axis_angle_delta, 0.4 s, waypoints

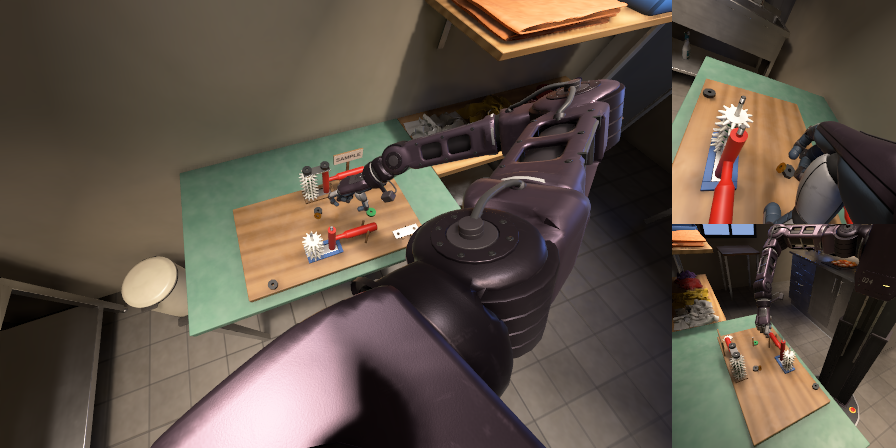R 348 -289 156, -12 15 -98, 80 60 0, 33, tips 13 8 91, 13 71 91, 5 37 62, -9 34 55, -18 33 50. Base. Head -39 62. Camera 100 -45 712, 37 -30 -88, -64 -77 0

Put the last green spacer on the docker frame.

position: -0.1 -4.9 -2.5; rotation: -0.01 -0.01 -1.00 27.9; gripper: 3.2; thumb: -0.1 0.0 0.0; index: 0.0 -0.1 0.0; middle: 0.0 0.0 0.0; ring: 0.0 0.0 0.0; little: 0.0 0.0 0.0
base: 0.0 0.0 0.0
